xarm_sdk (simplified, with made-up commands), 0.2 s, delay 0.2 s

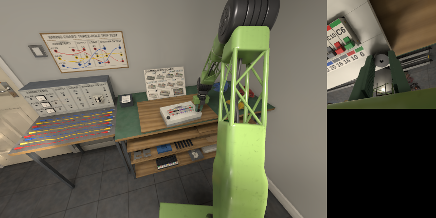R 790 -41 79, 0 0 -100, 19 -98 0, 26. Base. Head 3 38. Camera 26 199 694, 78 4 -62, 6 -100 0
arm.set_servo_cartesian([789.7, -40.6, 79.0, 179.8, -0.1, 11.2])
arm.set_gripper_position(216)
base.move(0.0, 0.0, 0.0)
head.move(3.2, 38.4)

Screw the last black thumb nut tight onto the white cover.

arm.set_servo_cartesian([788.7, -40.8, 79.9, 179.8, -0.1, -27.4])
arm.set_gripper_position(137)
